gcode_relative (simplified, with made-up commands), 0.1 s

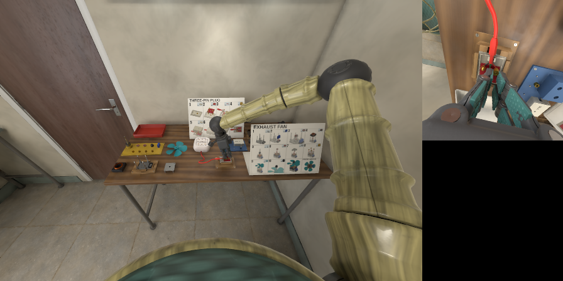R 726 -159 71, -4 -29 -96, 99 -12 0, 10. Camera 134 -7 709, 75 -7 -66, -9 -100 0

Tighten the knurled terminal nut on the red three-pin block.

G91 G1 X-3.2 Y1.7 Z0.0 A0.0 B-0.1 C-12.0 S0.1
